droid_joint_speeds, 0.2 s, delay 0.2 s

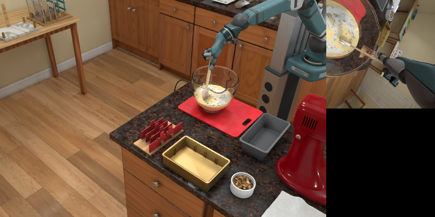R joints 97 33 71 20 -84, -65 -746 1199, -67 -56 -49, 72 -65 -26, 0, tips 66 95 79, 23 46 59, 5 44 53. Torso joints 642. Base. Camera 968 -1634 1915, -66 45 -60, 55 83 1

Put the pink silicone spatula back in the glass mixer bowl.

[-0.17, -0.14, 0.11, 0.22, 0.45, 1.00, 0.000, 0.000, 0.000, -0.001, -0.002, 0.008, 0.000, 0.000, 0.000, 0.000, 0.000, 0.000, 0.00]
